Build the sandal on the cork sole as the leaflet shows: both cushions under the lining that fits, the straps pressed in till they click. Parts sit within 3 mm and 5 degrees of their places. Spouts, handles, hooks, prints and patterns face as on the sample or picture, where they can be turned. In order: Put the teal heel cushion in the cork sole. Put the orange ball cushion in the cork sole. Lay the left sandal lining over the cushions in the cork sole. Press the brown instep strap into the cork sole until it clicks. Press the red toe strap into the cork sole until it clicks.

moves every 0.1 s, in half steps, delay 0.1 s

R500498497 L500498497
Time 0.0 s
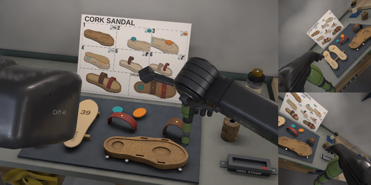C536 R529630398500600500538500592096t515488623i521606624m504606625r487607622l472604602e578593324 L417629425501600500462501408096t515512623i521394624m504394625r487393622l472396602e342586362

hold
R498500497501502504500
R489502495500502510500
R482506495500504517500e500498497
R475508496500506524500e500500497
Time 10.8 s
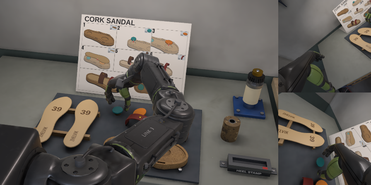C536 R481682485499600501422498563054t515513624i524581625m506582625r490540567l479539559e518627398 L353629448501600501484501401096t515512623i521394624m504394625r487393622l472396602e294586370

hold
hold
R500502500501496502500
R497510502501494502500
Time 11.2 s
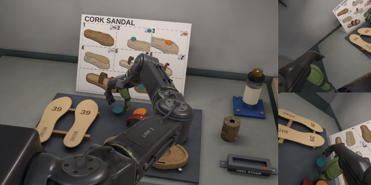C536 R481683485498600501421498561054t515513624i524581625m506582625r490540567l479539559e518628398 L353629448501600501484501401096t515512623i521394624m504394625r487393622l472396602e294586370

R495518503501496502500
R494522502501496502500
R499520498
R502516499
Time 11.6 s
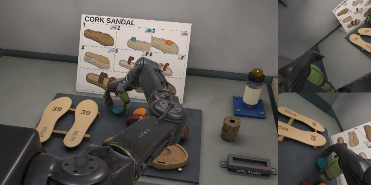C536 R480688486498600502420497560054t515513624i524581625m506582625r490540567l479539559e515630399 L353629448501600501484501401096t515512623i521394624m504394625r487393622l472396602e294586370

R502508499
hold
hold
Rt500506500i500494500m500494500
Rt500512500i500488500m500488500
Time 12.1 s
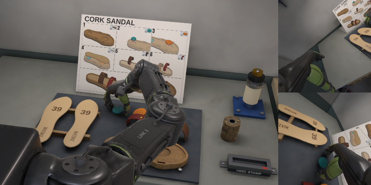C536 R480689486498600502420497560051t515514624i524580625m506580625r490540567l479539559e514631400 L353629448501600501484501401096t515512623i521394624m504394625r487393622l472396602e294586370

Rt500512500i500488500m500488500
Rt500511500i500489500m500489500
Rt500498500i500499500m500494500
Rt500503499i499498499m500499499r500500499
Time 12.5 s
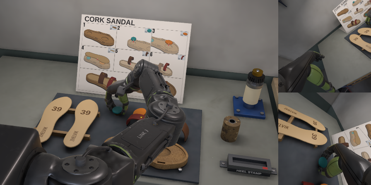C536 R480689486498600502420497560033t515521625i524570626m506569626r490540567l479539559e514631400 L353629448501600501484501401096t515512623i521394624m504394625r487393622l472396602e294586370

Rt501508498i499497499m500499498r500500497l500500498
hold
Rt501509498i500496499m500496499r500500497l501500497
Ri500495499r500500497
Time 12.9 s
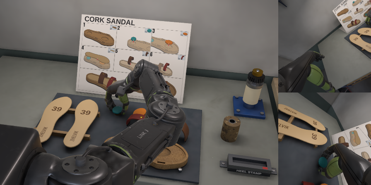C536 R480689486498600502420497560032t515523624i524570626m506570625r490540564l479539557e514631400 L353629448501600501484501401096t515512623i521394624m504394625r487393622l472396602e294586370

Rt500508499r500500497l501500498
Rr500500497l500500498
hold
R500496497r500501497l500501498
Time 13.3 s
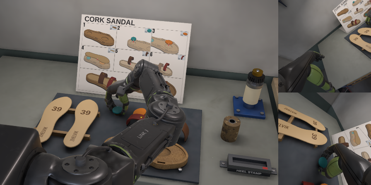C536 R480689486498600502420497560032t515522625i524570625m506569625r490540560l479539554e514631400 L353629448501600501484501401096t515512623i521394624m504394625r487393622l472396602e294586370

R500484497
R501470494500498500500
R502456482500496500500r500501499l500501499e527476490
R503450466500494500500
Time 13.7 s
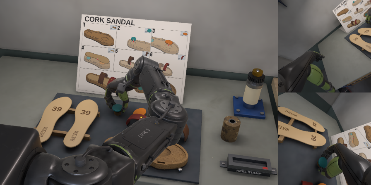C536 R480682484498600502419497558032t515522625i524570625m506569625r490541558l479541553e517628399 L353629449501600500484501401096t515512623i521394624m504394625r487393622l472396602e294586370

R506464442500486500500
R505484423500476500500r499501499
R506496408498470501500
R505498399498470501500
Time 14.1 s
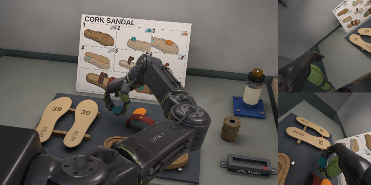C536 R481679469498600502411497545032t515522625i524570625m506569625r490542557l478541552e530627389 L353629448501600501484501401096t515512623i521394624m504394625r487393622l472396602e294586370

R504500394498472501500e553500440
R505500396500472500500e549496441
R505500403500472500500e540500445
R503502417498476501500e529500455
